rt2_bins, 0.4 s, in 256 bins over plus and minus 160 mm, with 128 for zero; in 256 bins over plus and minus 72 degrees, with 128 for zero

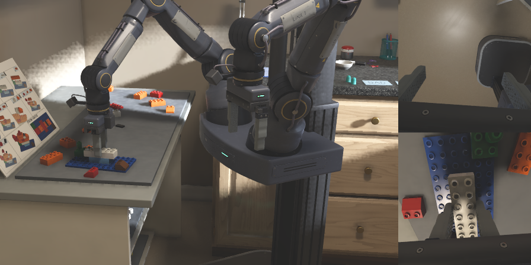R 519 -97 56, 0 0 -100, -60 -80 0, 30. L 301 391 240, 0 0 -100, 0 -100 0, 110. Base. Camera 834 1307 632, -39 -85 -34, -91 41 1

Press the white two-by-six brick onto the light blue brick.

0 128 128 129 127 127 128 150 128 128 128 128 128 128 0 128 128 128
